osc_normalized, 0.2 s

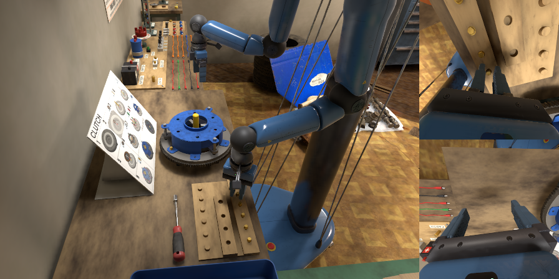R 395 -343 166, 0 0 -100, -20 98 0, 94. L 315 262 34, 0 0 -100, 88 -48 0, 21. Base. Camera 476 855 742, -9 -78 -63, -99 10 1

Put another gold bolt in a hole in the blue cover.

[0.000, 0.000, 0.000, 0.000, 0.000, 0.000, -1.00, 0.000, 0.000, 0.000, 0.000, 0.000, 0.000, 1.00, 0.000, 0.000, 0.000]
